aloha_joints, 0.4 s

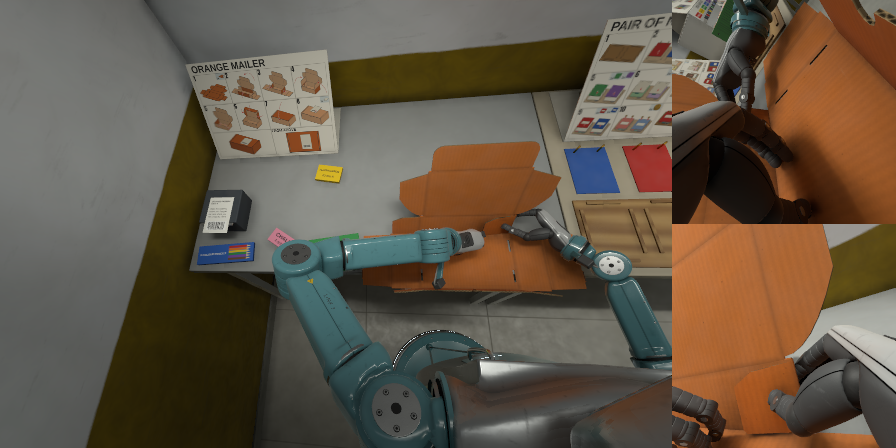R joints 3 13 -11 103 72 -39 7, 459 -60 859, 6 92 -39, 99 -1 12, 0, tips 19 48 119, 15 62 124, 4 58 122. L joints 70 41 -95 118 38 -43 12, 416 54 837, 26 3 -97, -26 96 -4, 42, tips 12 -19 123, 20 -74 125, 4 -79 125. Torso joints 305. Base. Camera 149 251 1648, 37 16 -91, 5 -99 -15
[1.222, 0.717, -1.663, 2.051, 0.666, -0.745, 0.211, 0.44, 0.012, -0.019, 0.123, 0.020, -0.074, 0.125, 0.004, -0.079, 0.125, 0.056, 0.228, -0.198, 1.791, 1.264, -0.687, 0.125, 0.00, 0.019, 0.048, 0.119, 0.015, 0.062, 0.124, 0.004, 0.058, 0.122, 0.305, 0.000, 0.000, 0.000]

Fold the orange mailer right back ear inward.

[1.208, 0.714, -1.675, 2.027, 0.663, -0.728, 0.202, 0.51, 0.015, -0.016, 0.124, 0.021, -0.079, 0.125, 0.004, -0.079, 0.125, 0.057, 0.232, -0.201, 1.798, 1.237, -0.709, 0.170, 0.00, 0.018, 0.048, 0.119, 0.016, 0.062, 0.124, 0.004, 0.059, 0.122, 0.304, 0.000, 0.000, 0.000]
